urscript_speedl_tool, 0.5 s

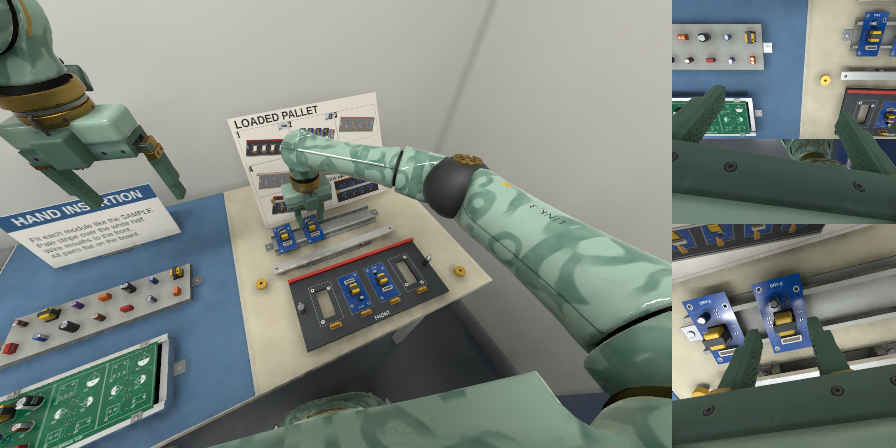R -70 459 401, 0 100 0, 92 0 39, 46. L -305 233 254, 0 100 0, 98 0 18, 110. Base. Head -10 50. Camera 521, 0 77 64, 100 0 0

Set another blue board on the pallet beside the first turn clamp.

speedl(in_tool([0.000, 0.000, 0.054, 0.00, 0.00, -0.02]), a=5) # right
rq_move(149) # right
speedl(in_tool([0.000, 0.000, 0.000, 0.00, 0.00, 0.00]), a=5) # left
rq_move(0) # left
set_base([0.000, 0.000, 0.000])
set_head([0.00, 0.00])
